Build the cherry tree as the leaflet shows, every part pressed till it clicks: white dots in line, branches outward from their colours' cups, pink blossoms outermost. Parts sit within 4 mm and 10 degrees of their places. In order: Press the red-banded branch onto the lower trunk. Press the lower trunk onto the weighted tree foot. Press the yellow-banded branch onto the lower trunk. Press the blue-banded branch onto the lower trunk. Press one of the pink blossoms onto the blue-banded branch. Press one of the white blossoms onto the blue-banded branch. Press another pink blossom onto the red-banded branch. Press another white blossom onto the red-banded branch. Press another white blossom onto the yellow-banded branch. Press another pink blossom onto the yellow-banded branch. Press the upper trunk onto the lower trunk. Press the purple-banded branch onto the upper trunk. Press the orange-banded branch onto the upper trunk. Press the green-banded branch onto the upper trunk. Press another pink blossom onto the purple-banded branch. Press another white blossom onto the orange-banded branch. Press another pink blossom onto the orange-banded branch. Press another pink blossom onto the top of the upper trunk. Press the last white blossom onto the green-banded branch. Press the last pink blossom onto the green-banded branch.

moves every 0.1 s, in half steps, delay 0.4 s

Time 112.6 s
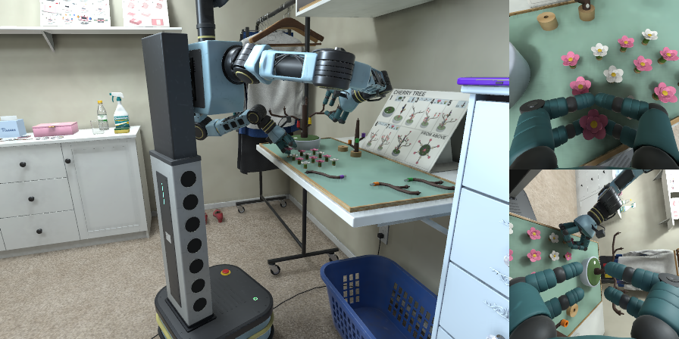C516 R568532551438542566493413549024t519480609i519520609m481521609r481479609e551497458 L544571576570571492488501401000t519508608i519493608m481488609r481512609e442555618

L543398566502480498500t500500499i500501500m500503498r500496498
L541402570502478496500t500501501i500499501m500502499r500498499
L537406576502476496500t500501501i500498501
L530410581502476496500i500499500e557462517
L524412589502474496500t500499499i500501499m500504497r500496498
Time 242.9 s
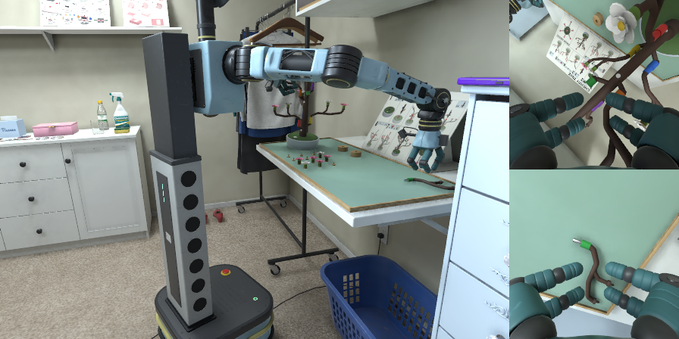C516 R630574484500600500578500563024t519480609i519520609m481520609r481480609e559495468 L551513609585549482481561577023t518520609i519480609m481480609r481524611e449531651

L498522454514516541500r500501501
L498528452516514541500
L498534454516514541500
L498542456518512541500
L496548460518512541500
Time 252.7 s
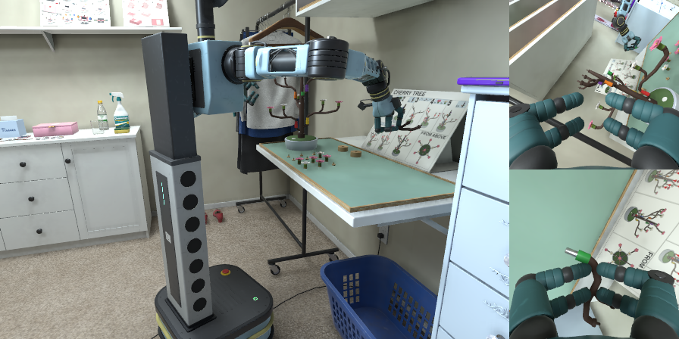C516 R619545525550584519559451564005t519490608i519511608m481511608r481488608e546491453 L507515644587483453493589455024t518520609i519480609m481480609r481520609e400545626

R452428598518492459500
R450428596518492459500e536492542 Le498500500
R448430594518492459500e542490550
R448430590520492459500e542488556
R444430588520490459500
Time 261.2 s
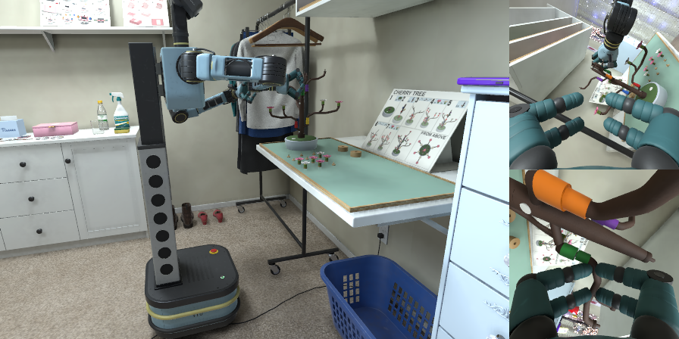C516 R559510606600505495506410542002t519491607i519509607m481510607r481489607e518496534 L503515674566483427479589460024t518520609i519480609m481480609r481520609e396545693

R500512500
R500504500
R500498500
R500492500
hold
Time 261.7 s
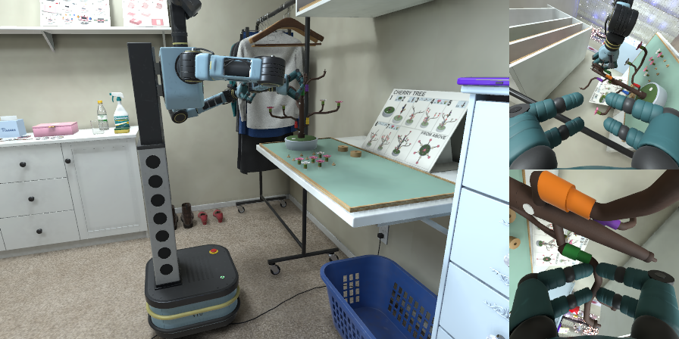C516 R559511605600504495506409542002t519491607i519510607m481510607r481490608e518497534 L502515674566483427479589460024t518520609i519480609m481480609r481520609e396545693

R498492498
R498492498
hold
hold
Rt500506495i500491493m500491493r500510492
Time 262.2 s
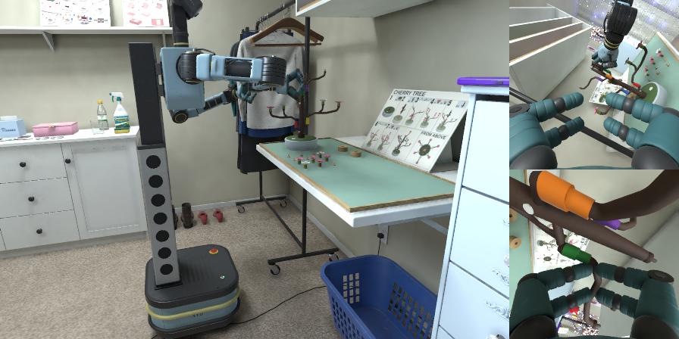C516 R559511606600506495507410543002t519491608i519509607m481510607r481489608e518497534 L503515674566483427479589460024t518520609i519480609m481480609r481520609e396545693

Rt500501500i500501500m500501500r500501500
Rt500498500i500503500m500503500r500498500
Rt500496500i500505500m500505500r500496500
Rt500492499i500509501m500509500r500492499
Rt500491500i500508502m500508501r500492500
Rt500492500i500506502r500493500
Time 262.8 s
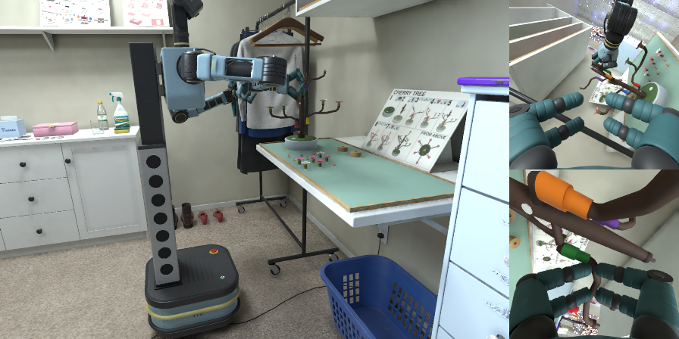C516 R559510606600505495507410543004t519489608i519509607m481510608r481488608e518496534 L503515674566483427479589460024t518520609i519480609m481480609r481520609e396545693

Rt500497501r500497501
Rt500500501i500502501r500500501
Rt500502501m500501501r500502501
R484500497r500502500
R460500500t500501500
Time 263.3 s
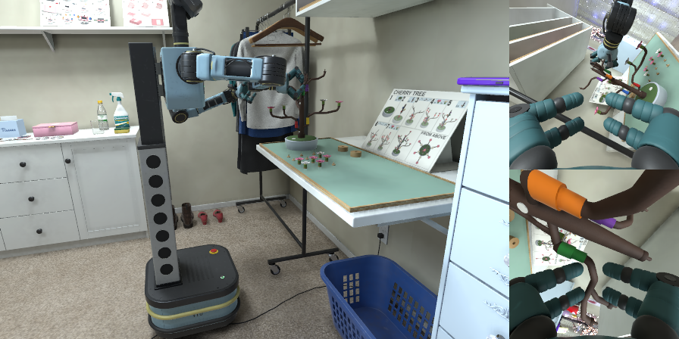C516 R559510606600505495507410542024t519478608i519518608m481519608r481478608e518496534 L503515674566483427479589460024t518520609i519480609m481480609r481520609e396545693

R442500491504500502500
R441502475510498506500e497506486
R456510452520498511500e490510456
R477522433529498517500e481514425
R493536424537500520500e472522411
R503548426539502522500e466522408
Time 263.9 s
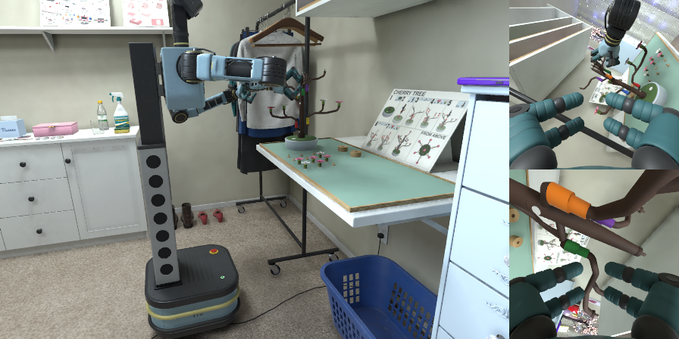C516 R552510605600506496507409541023t519480609i519520609m481520609r481480609e518497534 L503515674566483427479589460024t518520609i519480609m481480609r481520609e396545693

R507554434539504522500
R511558442539506522500
R512560448539508522500
R516560455539508524500
R520558457539506524500
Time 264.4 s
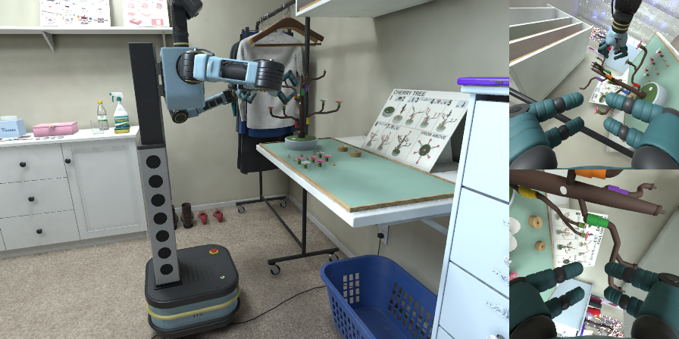C516 R549517592598519499519404520023t519480609i519520609m481520609r481480609e512501516 L503515674566483427479589460024t518520609i519480609m481480609r481520609e396545693

R522556459539506524500
R522554459539506524500
R524552459539506526500
R524550461539506526500
R526548463537506524500
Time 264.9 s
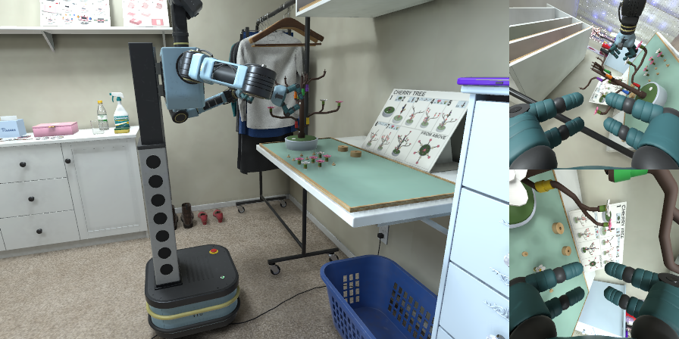C516 R553532581593537503537408487023t519480609i519520609m481520609r481480609e503504503 L503515674566483427479589460024t518520609i519480609m481480609r481520609e396545693

R526548463537506524500
R526546463539504524500
R526544463539504524500
R524544465539506524500
R524544465539506524500
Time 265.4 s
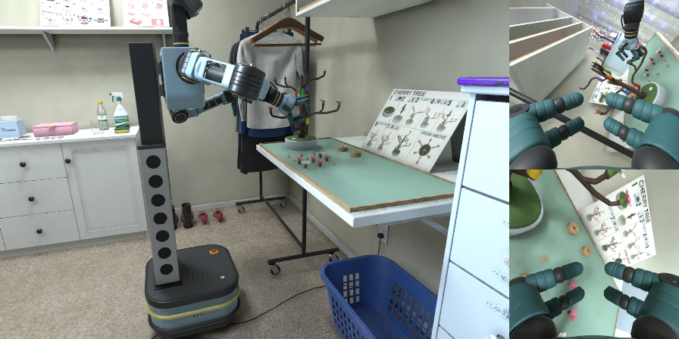C516 R559543573585551512551424460024t519480609i519520609m481520609r481480609e494503493 L503515674566483427479589460024t518520609i519480609m481480609r481520609e396545693

R524546465539506524500
R524544465539506524500
R522544465539506522500
R522544465539506522500
R520546465541506522500
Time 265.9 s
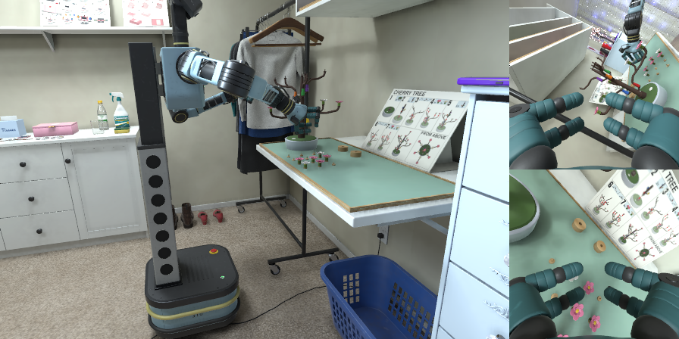C516 R564553566577560523560446441024t519480609i519520609m481520609r481480609e487500487 L503515674566483427479589460024t518520609i519480609m481480609r481520609e396545693

R517544467539508520500
R515542469537508518500
R513538473531508515500
R511530478526506511500
R507518484518504507500
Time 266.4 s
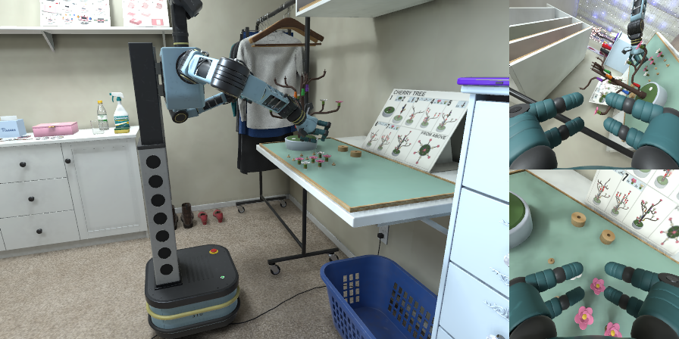C516 R569563559568563538563477426024t519480609i519520609m481520609r481480609e484500485 L503515674566483427479589460024t518520609i519480609m481480609r481520609e396545693

R502508492
hold
hold
R498498500500500500500
hold
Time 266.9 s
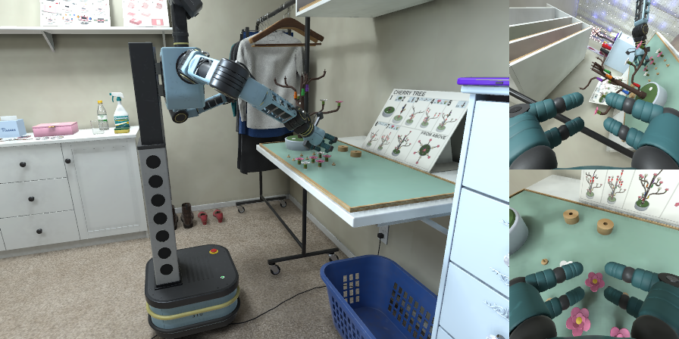C516 R572570554564560548561500420024t519480609i519520609m481520609r481480609e484501485 L503515673566483427479589460024t518520609i519480609m481480609r481520609e396545693

hold
hold
R500512504t500502499i500498499m500498499r500502499
R502524506t500504498i500494497m500494497r500506497
R502536506500500502500t500502499i500497499m500497499r500503499
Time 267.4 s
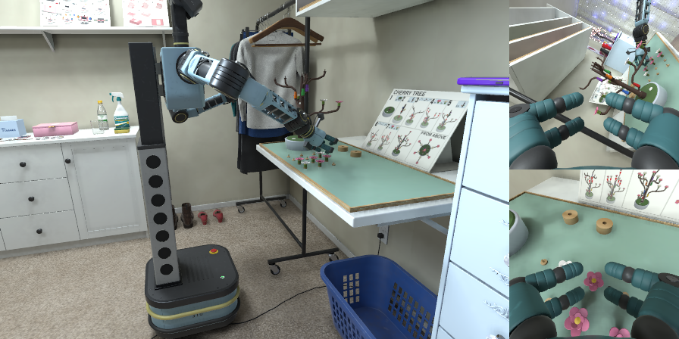C516 R572570554564560548561500420024t519480609i519520609m481520609r481480609e484501485 L503515674566483427479589460024t518520609i519480609m481480609r481520609e396545693

R502536504t500500501i500500501m500500501r500500501
R506532506
R510526508t500499501m500502501e517516515
R517516513e521512517
R521506517e525506519
R515500513
